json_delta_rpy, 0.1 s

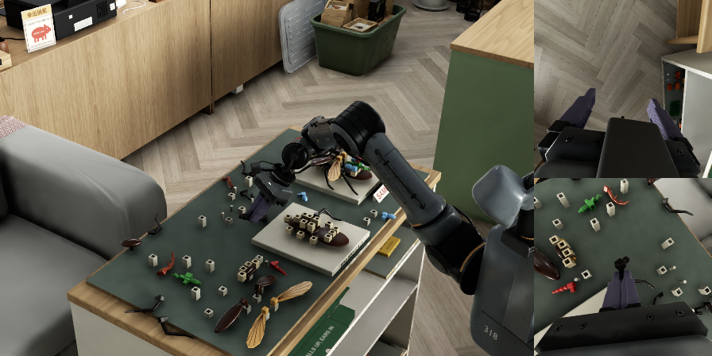R 240 -755 941, 53 -16 -84, -2 -98 17, 5. L 462 -37 707, 0 0 -100, 0 -100 0, 94. Base. Camera 1135 634 2110, -47 -70 -54, -84 55 2

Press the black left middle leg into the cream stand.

{"right": {"position": {"x": -5.8, "y": 6.7, "z": 5.4}, "rotation": {"roll": 4.0, "pitch": -2.3, "yaw": -7.5}, "grip": 0.00}}
